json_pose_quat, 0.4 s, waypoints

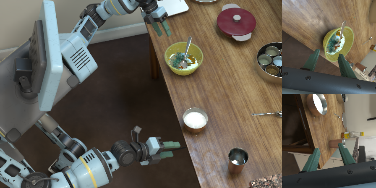R 659 206 127, 46 77 -45, 24 38 89, 50. L 284 641 135, 56 -2 -83, 83 -2 56, 50. Camera 1145 -489 1651, -39 44 -81, 77 63 -4
{"right": {"position": [0.659, 0.206, 0.127], "rotation": [0.138, 0.231, 0.819, 0.507], "gripper": 0.050}, "left": {"position": [0.284, 0.641, 0.135], "rotation": [0.213, 0.682, 0.669, 0.205], "gripper": 0.050}}

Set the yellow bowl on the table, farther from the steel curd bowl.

{"left": {"position": [0.283, 0.641, 0.142], "rotation": [0.213, 0.683, 0.669, 0.204]}}
